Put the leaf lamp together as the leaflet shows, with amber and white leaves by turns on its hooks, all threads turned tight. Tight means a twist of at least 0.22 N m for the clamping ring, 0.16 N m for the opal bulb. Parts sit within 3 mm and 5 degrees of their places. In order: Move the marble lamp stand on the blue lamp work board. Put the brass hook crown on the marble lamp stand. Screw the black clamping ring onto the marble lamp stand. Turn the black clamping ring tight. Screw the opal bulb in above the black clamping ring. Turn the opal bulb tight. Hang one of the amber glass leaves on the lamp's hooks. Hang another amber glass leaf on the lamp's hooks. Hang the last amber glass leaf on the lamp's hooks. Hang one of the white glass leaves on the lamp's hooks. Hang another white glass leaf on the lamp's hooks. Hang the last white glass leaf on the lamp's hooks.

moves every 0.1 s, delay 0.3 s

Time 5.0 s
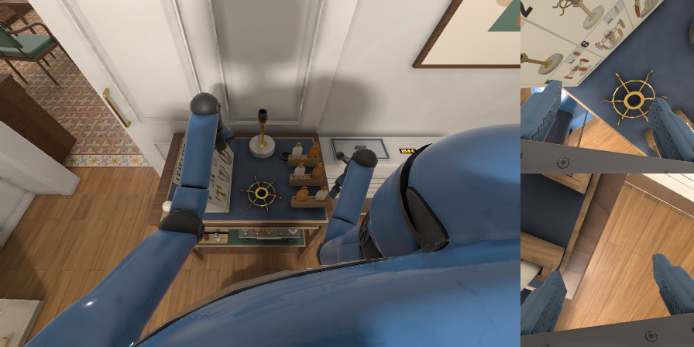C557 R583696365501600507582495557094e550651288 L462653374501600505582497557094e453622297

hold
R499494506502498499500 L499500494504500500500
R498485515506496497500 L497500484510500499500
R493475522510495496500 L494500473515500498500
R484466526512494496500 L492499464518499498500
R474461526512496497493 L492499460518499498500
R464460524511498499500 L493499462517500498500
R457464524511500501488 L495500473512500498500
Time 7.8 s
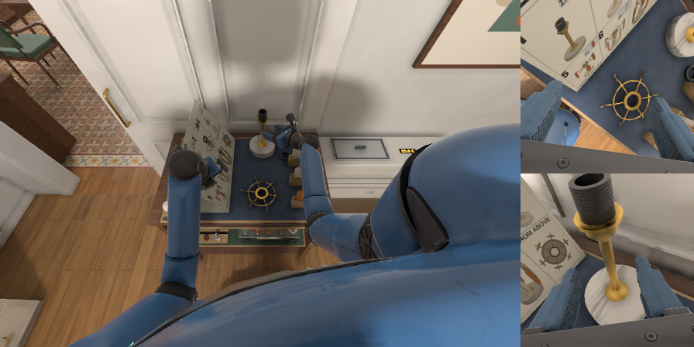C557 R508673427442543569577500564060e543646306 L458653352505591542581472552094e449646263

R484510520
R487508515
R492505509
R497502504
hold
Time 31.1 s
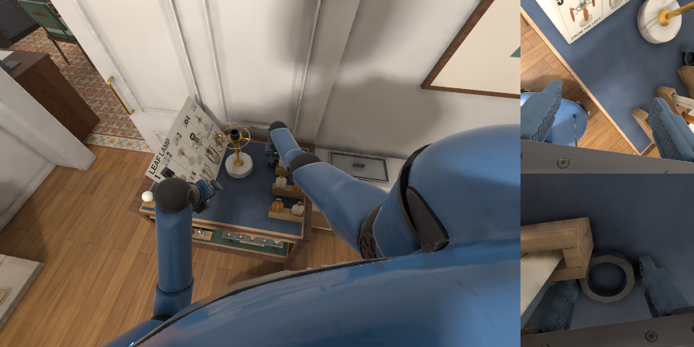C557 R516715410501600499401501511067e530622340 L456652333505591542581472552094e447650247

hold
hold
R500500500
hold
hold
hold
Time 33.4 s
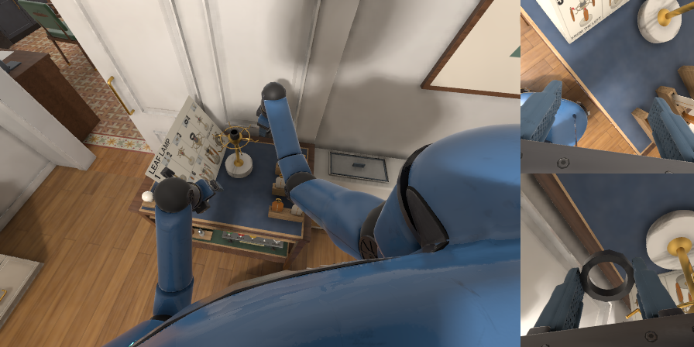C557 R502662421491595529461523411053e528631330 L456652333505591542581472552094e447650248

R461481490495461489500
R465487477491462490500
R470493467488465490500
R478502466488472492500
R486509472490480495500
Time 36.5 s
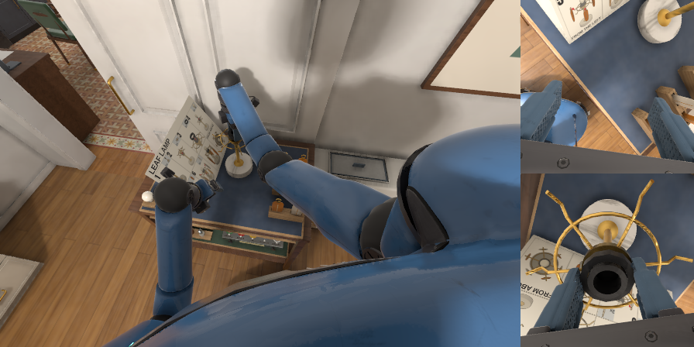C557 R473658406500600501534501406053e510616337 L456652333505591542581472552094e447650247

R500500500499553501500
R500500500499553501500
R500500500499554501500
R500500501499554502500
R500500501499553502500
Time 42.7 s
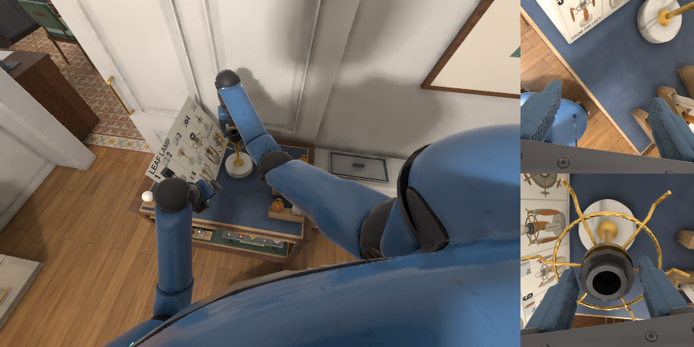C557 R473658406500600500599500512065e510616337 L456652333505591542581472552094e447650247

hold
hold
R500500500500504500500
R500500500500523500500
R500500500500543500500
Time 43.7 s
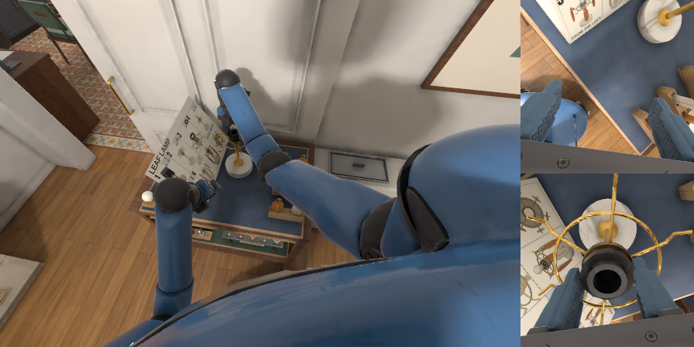C557 R472658406500600501587501450053e509616337 L456652333505591542581472552094e447650247

R501500500500554501500
R501500500499554500500
R500500500499555500500
R500500499499555501500
R500500500499554501500
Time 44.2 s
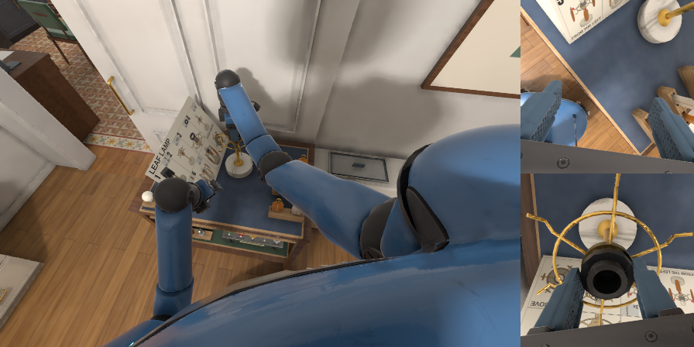C557 R472658406500600501503501400053e510617337 L456652333505591542581472552094e447650247

R500500500499554501500
R500500499499554501500
R500500499499554501500
R500500499499554501500
R500500499499554501500
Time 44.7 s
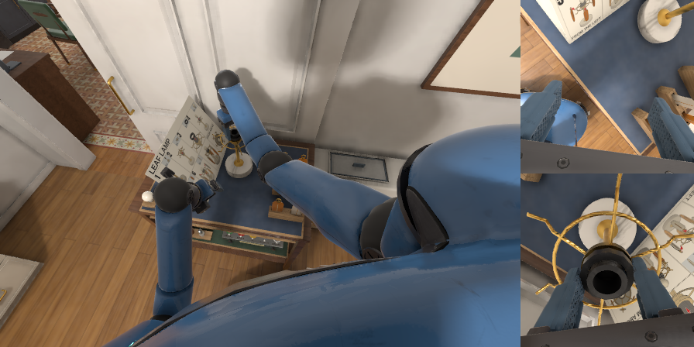C557 R472658406500600501416500447053e509616337 L456652333505591542581472552094e447650248

R500500500500555502500
R500500500500555502500
R500500500500554502500
R500500500500554502500
R500500500500554501500
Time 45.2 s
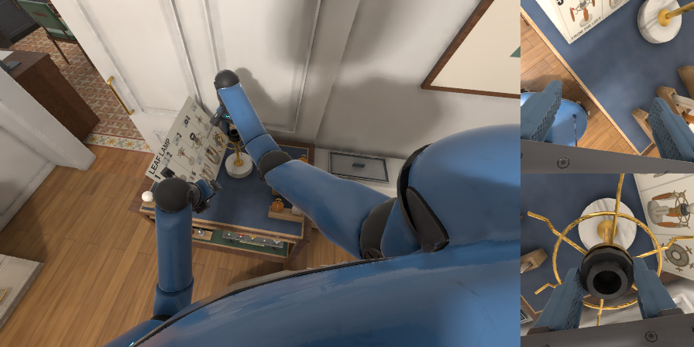C557 R472658406500600500411500545053e509616337 L456652333505591542581472552094e447650247

R500500500500554501500
R500500500501554501500
R500500500500554500500
R500500500500555500500
R500500500500555500500
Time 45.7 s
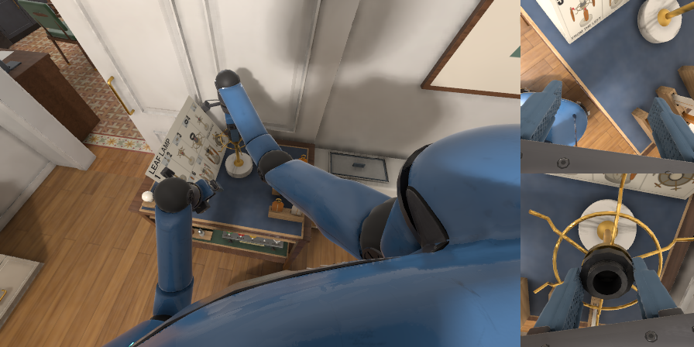C557 R472658406499600500492500600053e510616337 L456652333505591542581472552094e447650247

R500500500500550500512
R500500500500531500500
R500500500500511500500
hold
hold
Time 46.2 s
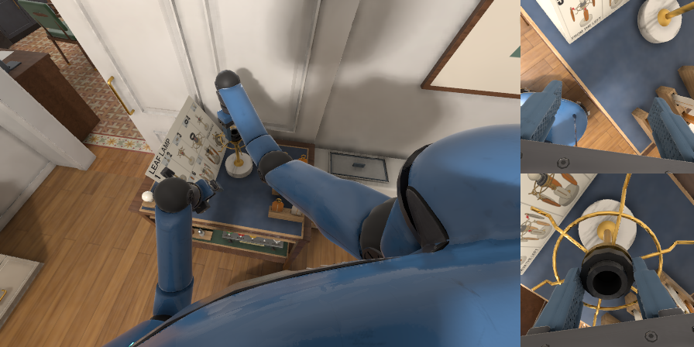C557 R472658406499600500577500564053e510617337 L456652333505591542581472552094e447650248

hold
R500500499500496500500
R500499499500477500500
R500499500500457500500
R500499500500448500500
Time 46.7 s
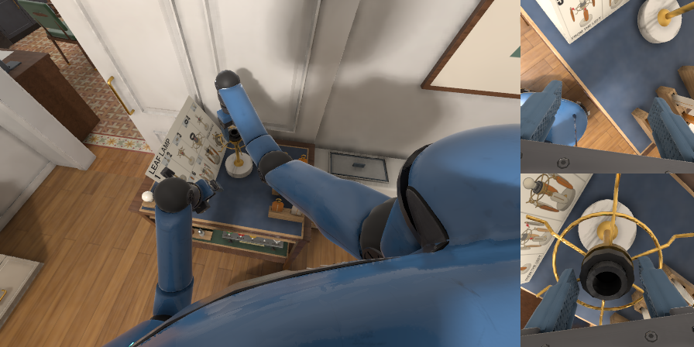C557 R472659406499600500579500561065e510617337 L456652333505591542581472552094e447650247

R501500500501446500500
R500500500501446500500
R500500500500446500500
R500499500500446500500
R500500499500446500500
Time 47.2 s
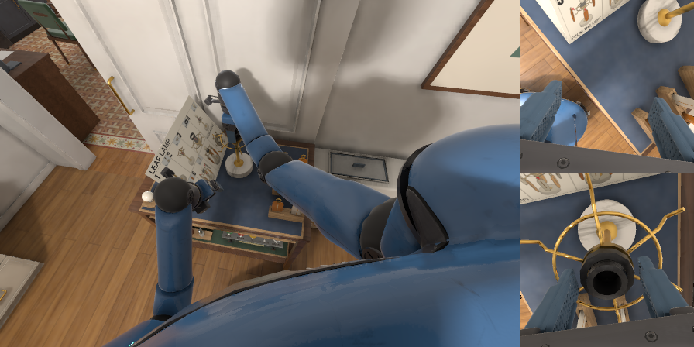C557 R473658406499600501507499600065e510617337 L456652333505591542581472552094e447650247

R500500499500446500500
R500500500501446500500
R501499500501445500500
R501500500500446499500
R500500500500446499500
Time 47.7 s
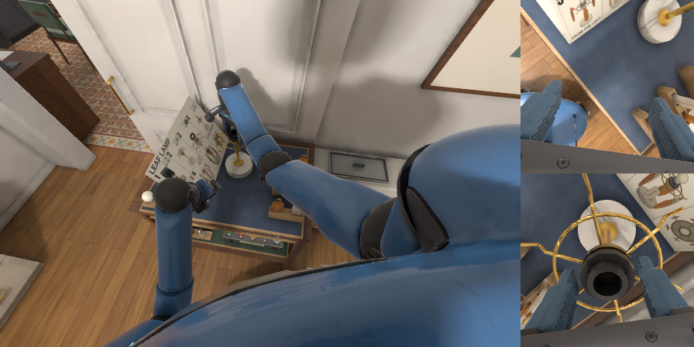C557 R472658406499600500418499558065e510617337 L456652333505591542581472552094e447650247

R499499500500446500500
R500499499501446500500
R500500499501446500500
R500500499500446500500
R500499500500445500500
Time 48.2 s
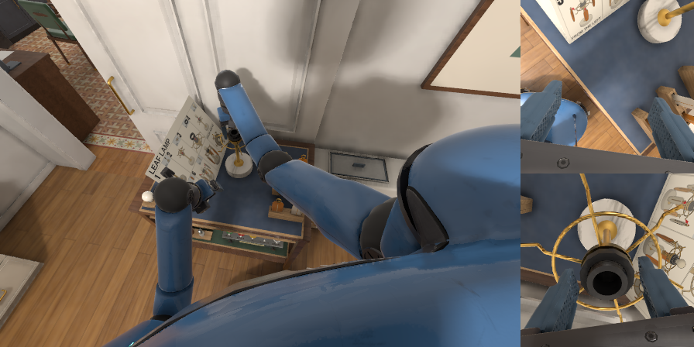C557 R472658406499600500409499460065e510616337 L456652333505591542581472552094e447650247

R501500500501446500500
R500500500501446500500
R500499500500446499500
R500499500500445499500
R500500500501446500500
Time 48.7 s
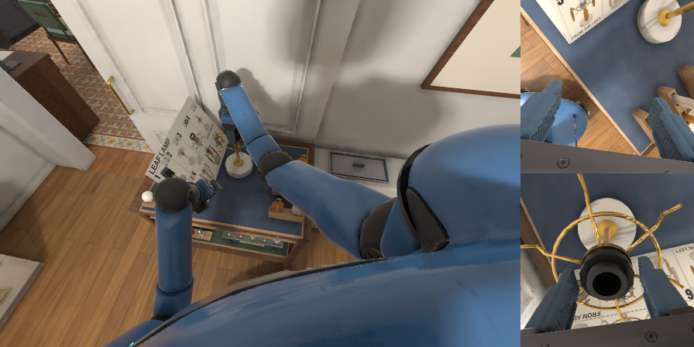C557 R473659406499600500487500401065e510617337 L456652333505591542581472552094e447650247

R500500500501446500500
R500500500500446500500
R500500499500446500500
R500499500501446500500
R500499500501449500500
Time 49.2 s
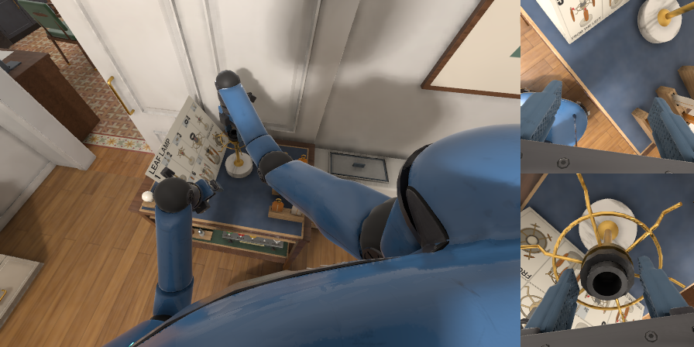C557 R472658406499600500579501438065e510617337 L456652333505591542581472552094e447650247

R500500500500468500500
R500500499500489500500
hold
hold
R500500500500500500476
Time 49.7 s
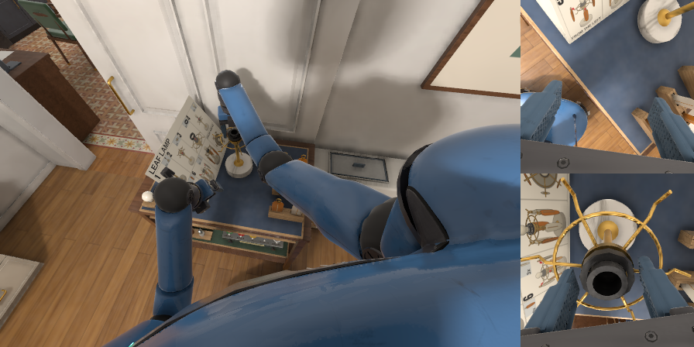C557 R472659406499600500599501513065e510617337 L456652333505591542581472552094e447650247

hold
hold
hold
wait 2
R500499500500504500500
R500499500500523500500
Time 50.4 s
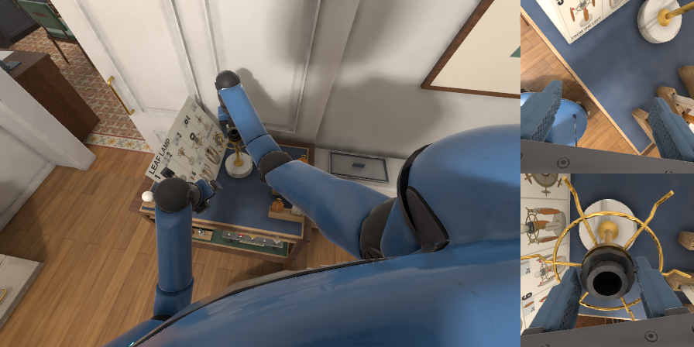C557 R472659406499600500599501514054e510617337 L456652333505591542581472552094e447650247

R500499500500544500500
R500499500500553500500
R500499500499554500500
R500499500499554501500
R500499500500554501500
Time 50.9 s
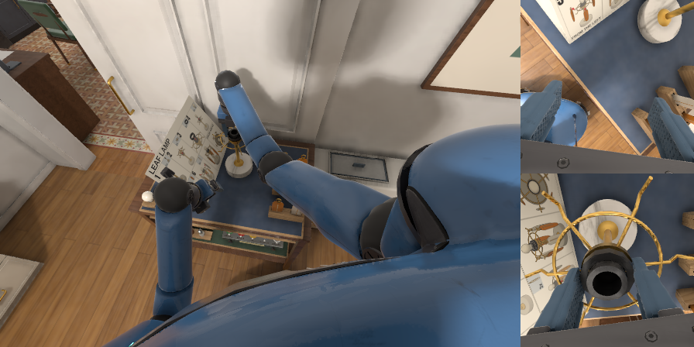C557 R472659406499600501598501480053e510617337 L456652333505591542581472552094e447650247

R500499500499554500500
R500499500499555501500
R500499499500555501500
R500499500499554501500
R500499500499554501500
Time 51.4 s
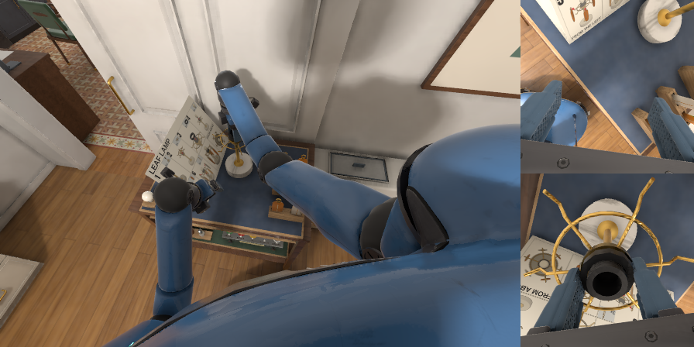C557 R472659406500600500533500406053e510617337 L456652333505591542581472552094e447650247

R500500499500555501500
R500499500499554501500
R500499500499554501500
R500500499500555501500
R500499500500555501500
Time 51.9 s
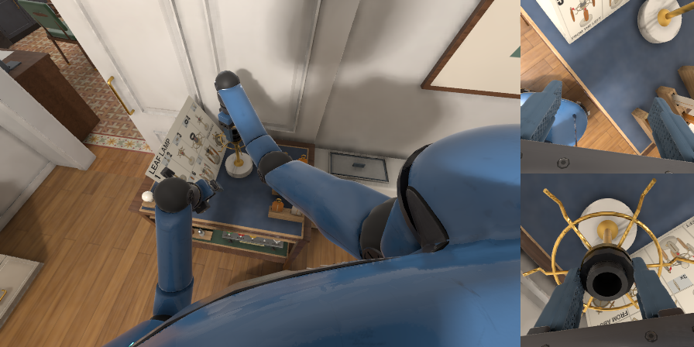C557 R472659406500600501436501423053e510617337 L456652333505591542581472552094e447650248

R500499500499554501500
R500499500500554502500
R500499500500554502500
R500499500500554501500
R500499500500555501500
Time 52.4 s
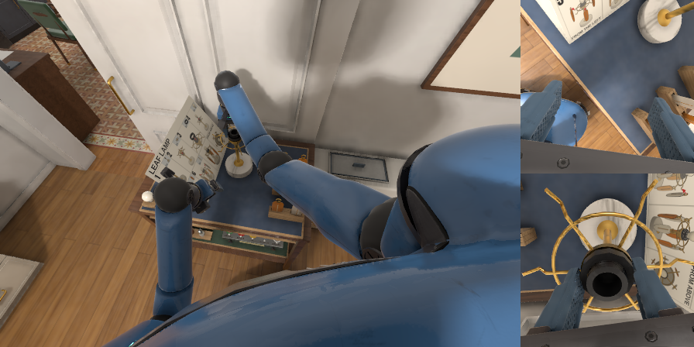C557 R472659406500600500401500515053e509616337 L456652333505591542581472552094e447650247

R500499500500555501500
R500499500501554501500
R500499500501554501500
R500499500501554501500
R500499500501555501500
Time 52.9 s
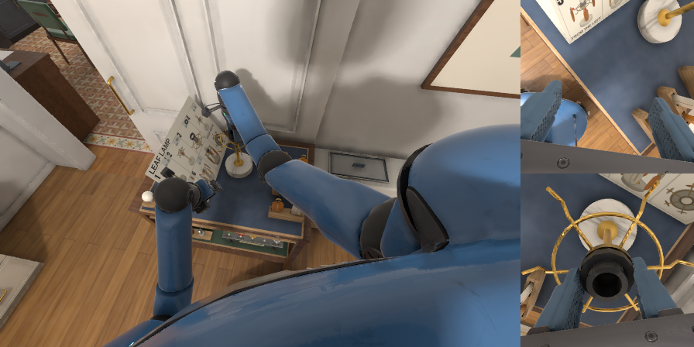C557 R472659406500600500462500593053e509616337 L456652333505591542581472552094e447650247

R500499500501554501500
R500499500500550501512
R500499500500532501500
hold
hold
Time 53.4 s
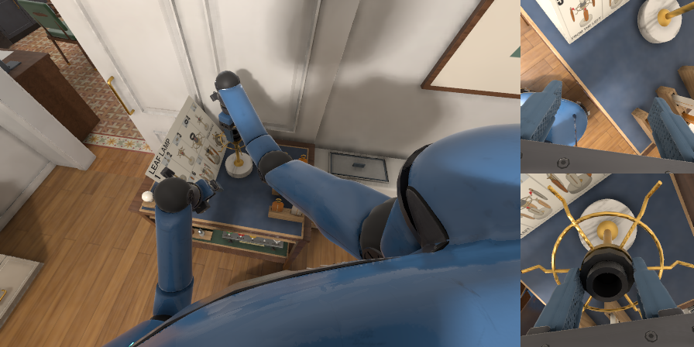C557 R472659406500600500560500580053e510617337 L456652333505591542581472552094e447650247

R501501499500496500500
R501501499500478500500
R500500500500459500500
R500499500501450500500
R500499500501449500500
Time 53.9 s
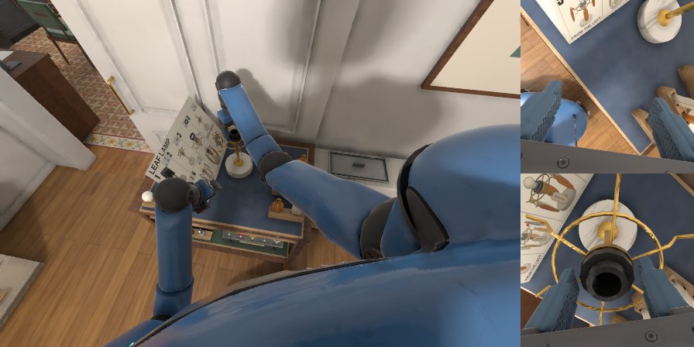C557 R472659406499600500578501562065e510617337 L456652333505591542581472552094e447650247

R500500499500449500500
R500500500500448500500
R500500500501448500500
R500499500501448500500
R500500499500448499500
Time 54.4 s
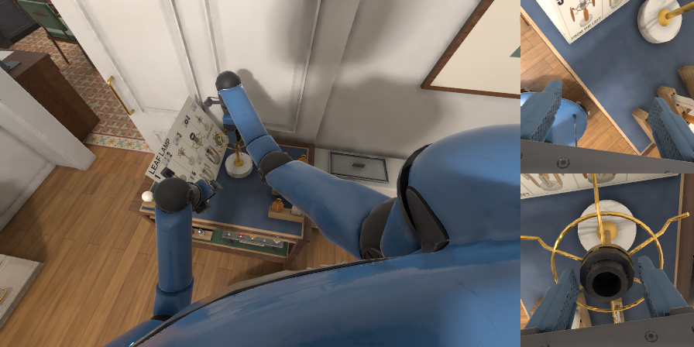C557 R472659406499600500502500600065e510617337 L456652333505591542581472552094e447650247

R500500499500449499500
R500499500500449500500
R500499500500448500500
R500500500501448500500
R500500499501448500500
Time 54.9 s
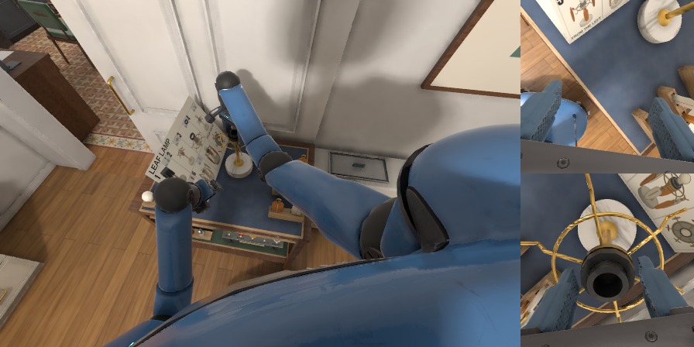C557 R472659406500600500418500557065e510617337 L456652333505591542581472552094e447650247

R500500499500448500500
R500499500500452500500
R500499500500470500500
hold
hold
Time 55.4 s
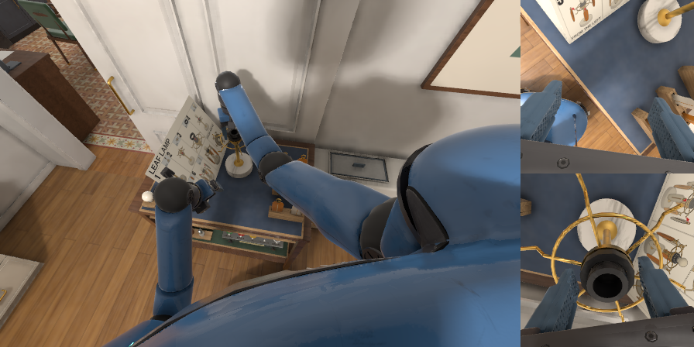C557 R472659406499600500407499463065e510617337 L456652333505591542581472552094e447650247

hold
R500500500500500500476
hold
hold
hold
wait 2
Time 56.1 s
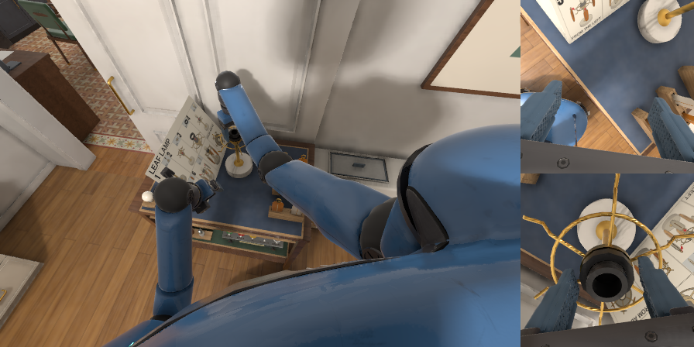C557 R472659406499600500420499440065e510617337 L456652333505591542581472552094e447650247

R500499500500512500500
R500499500500532500500
R500500500500546500500
R500500500500551500500
R500500500500552500500
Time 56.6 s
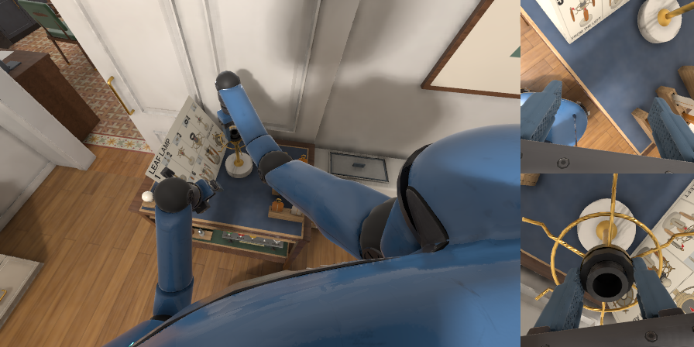C557 R472659406499600500416499445053e510617337 L456652333505591542581472552094e447650247

R500500500499551500500
R500500500499551500500
R500500500499551500500
R500500500499551500500
R500500500499551501500
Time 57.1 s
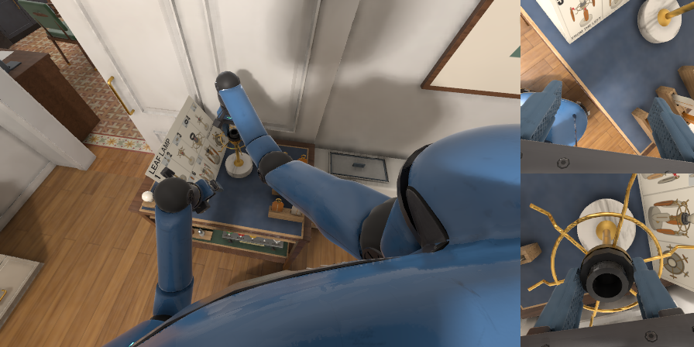C557 R472659406499600500406499534053e510617337 L456652333505591542581472552094e447650248

R500500500499551501500
R500500500499551500500
R500500500499544500500
R500499500499529500500
R500499500499519501500
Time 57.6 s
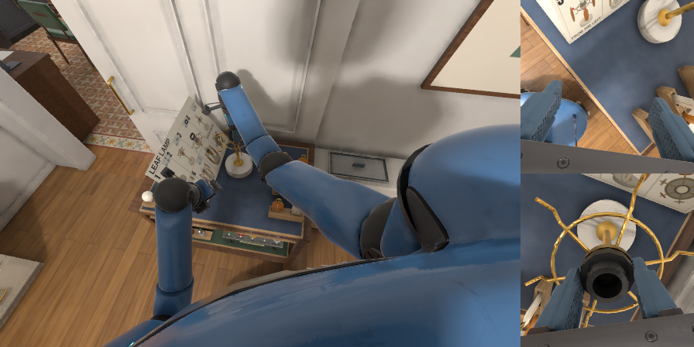C557 R472659406499600501475499597053e510617337 L456652333505591542581472552094e447650248

R500499500499516501500
R500499500499516501500
R500499500499516501500
R500499500499513501500
R500499499499508501500
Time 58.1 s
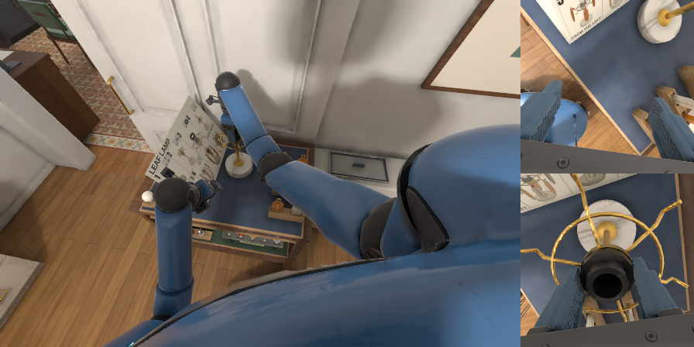C557 R472660406500600501530499595053e510617337 L456652333505591542581472552094e447650247

hold
hold
R501499499
hold
R501499499499502500519
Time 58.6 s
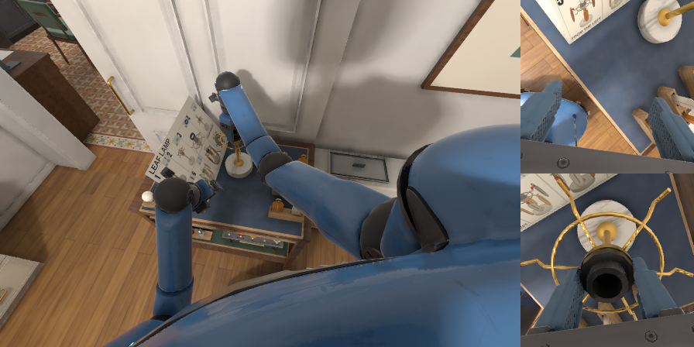C557 R472660406499600501545499589053e510617336 L456652333505591542581472552094e447650247

hold
hold
hold
hold
hold
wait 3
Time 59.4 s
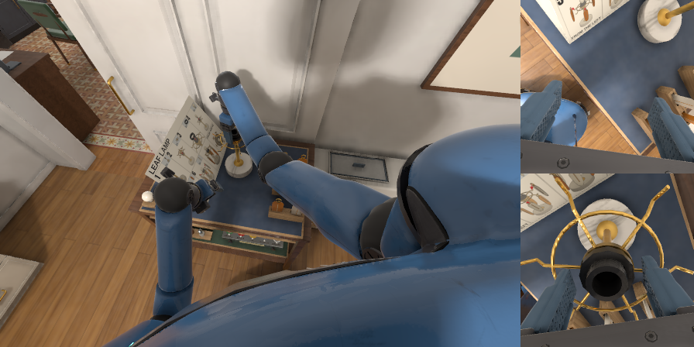C557 R473659406500600500546500589072e510617337 L456652333505591542581472552094e447650248

R500488500501500501500 L494504493500491497500
R501476502503500502500 L487509484499481494500
R508470509508500504500 L480513477499474491500
R518471516512502506500 L476516473499468488500
R533479520516504508500 L475517471500464487500
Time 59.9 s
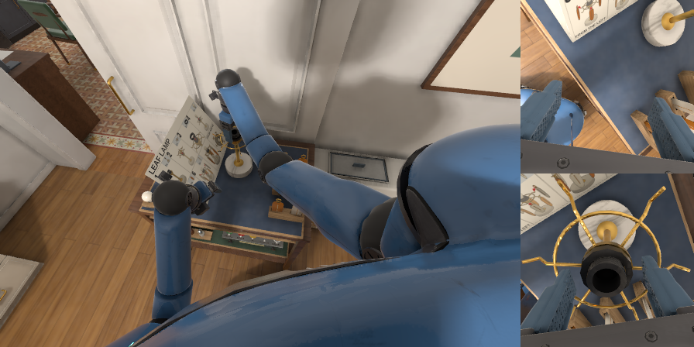C557 R473656406498600501547500589072e510617337 L454654331504591542574469559094e447651245

R547489520518506508500 L475517470500463488500
R555497509515508506500 L476517471500463488500
R558501497510509503500 L477517472501463487500
R556503487507510501500 L477516474501463488500
R554504481504511500500 L478515475501465489500
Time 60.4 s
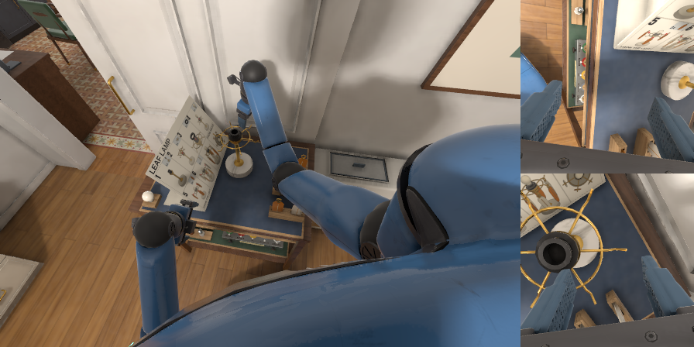C557 R489645416487595528554483583072e520625334 L441662316498591542517459590094e445652226

R553506478502511499500 L481513478502470490500
R554507477501511498500 L485511483502476492500
R555508479501512499500 L492506491501486496500
R556508482501513500500 L498501497
R556508485500514500500
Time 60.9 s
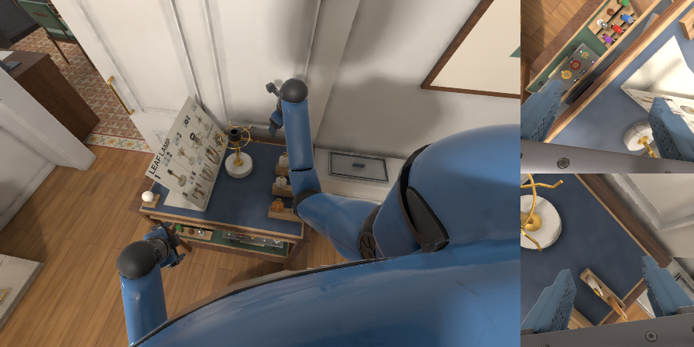C557 R519647407492592540569476569072e534638321 L430671303491591541452460578094e449649208

R553508487500514500500
R545506488501513501500
R536505489501511501500
R520502493
R506501497
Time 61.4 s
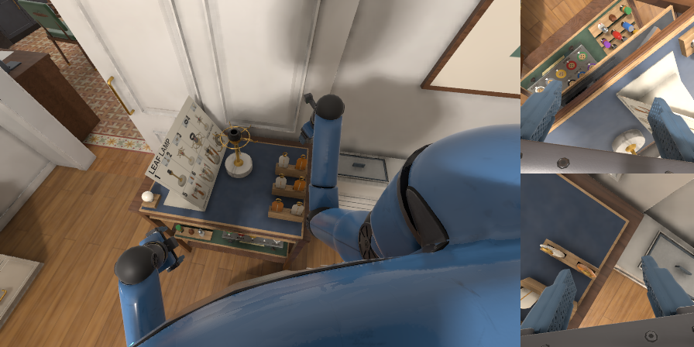C557 R549651398502591542584476549072e544644310 L428672301490591541445461574094e450648205

hold
hold
R500500500500501500500
L500500500
L500500499
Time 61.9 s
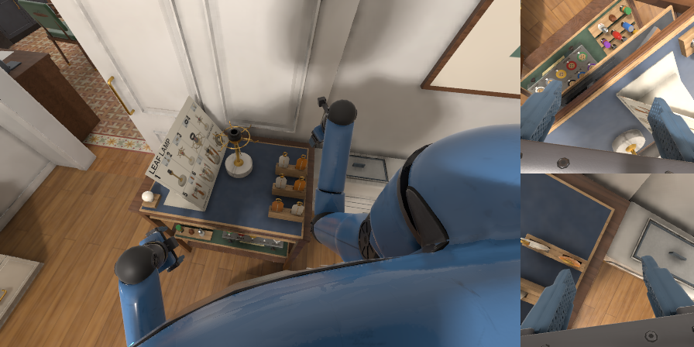C557 R556652396504590542587476543072e547646307 L429672301490591541445461574094e451649205

hold
L499500499
hold
hold
hold
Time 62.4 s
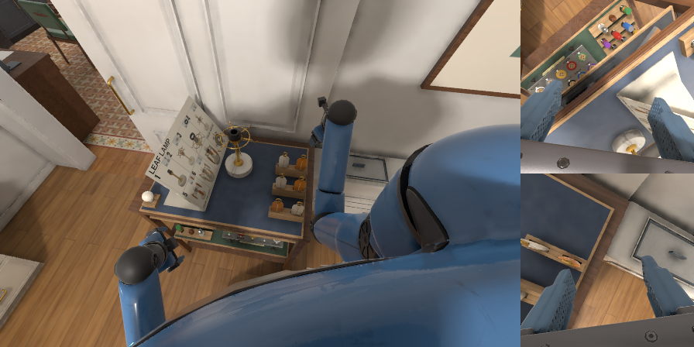C557 R556652396505590542588476542072e547646307 L428672301490591541445461574094e451648205

B501502499
B504508494
B507516486
B511525478
L496501500 B516532472
B520539465
